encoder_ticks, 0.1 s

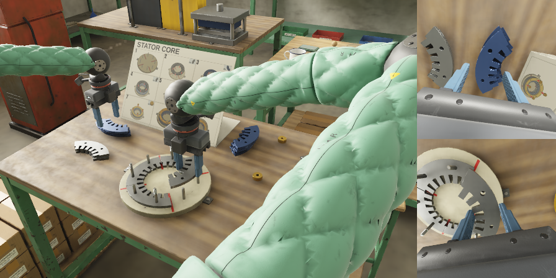R joints 109 24 -115 111 -79 68 85, 680 25 95, 0 0 -100, -8 -100 0, 49. L joints 103 55 -114 90 97 -76 115, 844 438 65, 0 0 -100, 99 -13 0, 66. Torso joints 632. Base. Camera 50 -356 677, 74 38 -56, 43 -90 -3
3293,2322,739,3307,1147,2827,3016,49,3223,2672,746,3072,3155,1179,3360,66,632,0,0,2048

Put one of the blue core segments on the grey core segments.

3279,2320,733,3303,1137,2817,3021,39,3208,2669,747,3067,3149,1190,3364,66,632,0,0,2048
